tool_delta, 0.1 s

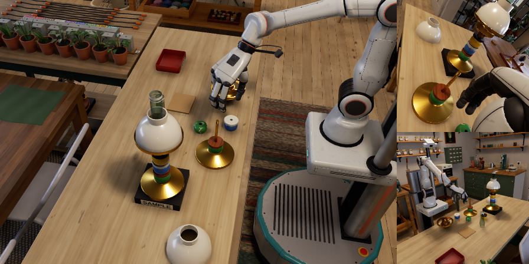R 136 878 1039, 0 100 -1, -75 -1 -66, 68, tips 21 22 177, 34 111 178, 9 111 178, -14 57 93, -30 55 84. Base. Camera 1052, 1 71 71, 100 -2 0

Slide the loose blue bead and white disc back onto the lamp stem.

R488473542501499497500t500499500i500500500r500500500l501500500 B500500500
